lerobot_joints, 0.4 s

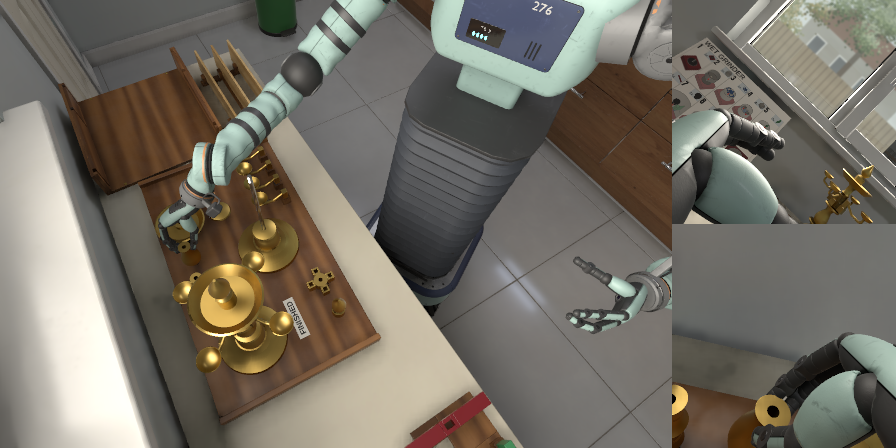R joints 40 28 -5 60 27 -65 84, 661 -374 85, 31 26 -91, 64 -77 0, 16, tips 12 24 104, 17 53 106, 4 51 105. L joints -2 74 -25 106 20 42 107, 416 291 249, 17 -98 9, -98 -18 -9, 81, tips 13 10 103, 18 -89 104, 3 -89 105. Torso joints 285. Camera 807 70 829, -43 -24 -87, -53 85 2
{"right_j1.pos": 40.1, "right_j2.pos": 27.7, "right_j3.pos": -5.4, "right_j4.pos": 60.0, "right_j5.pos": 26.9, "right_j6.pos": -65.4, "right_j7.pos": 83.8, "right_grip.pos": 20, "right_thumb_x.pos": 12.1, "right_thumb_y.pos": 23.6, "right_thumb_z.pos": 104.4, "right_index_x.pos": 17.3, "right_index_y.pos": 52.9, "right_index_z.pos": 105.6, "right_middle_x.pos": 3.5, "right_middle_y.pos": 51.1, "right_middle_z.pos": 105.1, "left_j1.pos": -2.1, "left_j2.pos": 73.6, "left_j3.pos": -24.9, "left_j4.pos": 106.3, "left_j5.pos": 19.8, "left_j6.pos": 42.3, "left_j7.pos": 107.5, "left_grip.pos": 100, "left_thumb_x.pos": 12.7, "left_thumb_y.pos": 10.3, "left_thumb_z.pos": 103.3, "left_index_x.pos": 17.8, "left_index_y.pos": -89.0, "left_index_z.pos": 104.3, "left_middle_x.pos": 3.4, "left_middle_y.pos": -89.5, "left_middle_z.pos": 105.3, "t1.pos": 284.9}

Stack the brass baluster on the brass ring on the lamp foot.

{"right_j1.pos": 41.7, "right_j2.pos": 29.2, "right_j3.pos": -1.6, "right_j4.pos": 74.5, "right_j5.pos": 35.3, "right_j6.pos": -86.2, "right_j7.pos": 88.6, "right_grip.pos": 1, "right_thumb_x.pos": 14.1, "right_thumb_y.pos": 38.1, "right_thumb_z.pos": 100.6, "right_index_x.pos": 16.9, "right_index_y.pos": 43.1, "right_index_z.pos": 102.5, "right_middle_x.pos": 3.8, "right_middle_y.pos": 47.3, "right_middle_z.pos": 103.4, "left_j1.pos": -2.2, "left_j2.pos": 73.7, "left_j3.pos": -24.9, "left_j4.pos": 106.3, "left_j5.pos": 19.9, "left_j6.pos": 42.4, "left_j7.pos": 107.4, "left_grip.pos": 100, "left_thumb_x.pos": 12.7, "left_thumb_y.pos": 10.2, "left_thumb_z.pos": 103.3, "left_index_x.pos": 17.8, "left_index_y.pos": -89.0, "left_index_z.pos": 104.3, "left_middle_x.pos": 3.4, "left_middle_y.pos": -89.4, "left_middle_z.pos": 105.3, "t1.pos": 284.8}
